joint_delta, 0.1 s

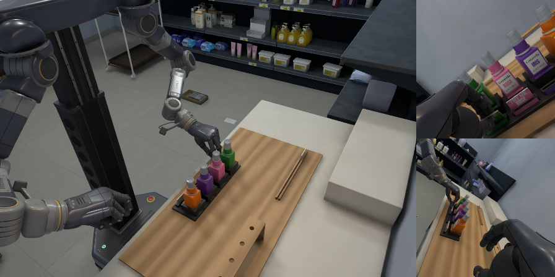R joints 72 58 -58 71 105 -95 -76, 467 -348 229, 11 32 -94, 32 88 34, 33, tips 15 23 124, 23 71 125, 6 71 126, -10 40 66, -21 39 60. L joints 78 36 -138 105 -45 -57 89, 443 109 53, 47 -1 -88, -88 3 -47, 0, tips 15 -38 125, 24 -53 126, 6 -53 126, -10 -42 56, -22 -41 51. Torso joints 683. Base. Camera 910 -578 803, -45 63 -63, 84 55 -5

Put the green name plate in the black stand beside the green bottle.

R500500500500500500500499t500500500i500500500m500500500r500500500l500500500 L498494506489493505508505t500503500i500496500m500497500r500500500l501501501 B500500500
